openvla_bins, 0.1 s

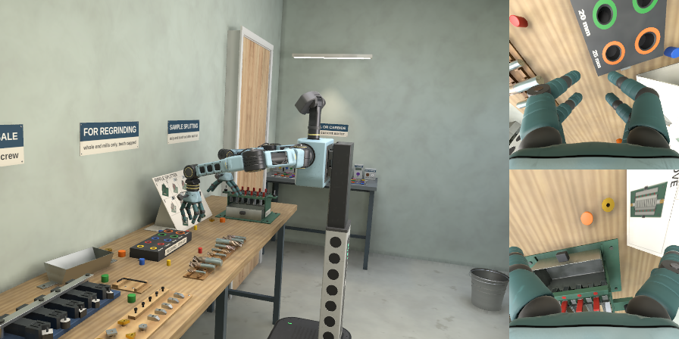R -168 139 2352, -5 99 14, -88 -11 46, 112, tips 19 -94 113, 19 94 113, -19 91 116, -19 -93 114. L -289 228 1962, -5 99 14, -80 -12 59, 37, tips 18 26 131, 19 -27 131, -19 -26 131, -19 26 131. Base. Camera 623, 5 -99 -14

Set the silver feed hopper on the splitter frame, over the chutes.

128 128 128 128 128 128 255 128 128 128 128 128 128 128 128 128 128 128 128 128 128 128 128 128 128 84 128 128 128 128 128 128 128 128 128 128 128 128 128 134 128
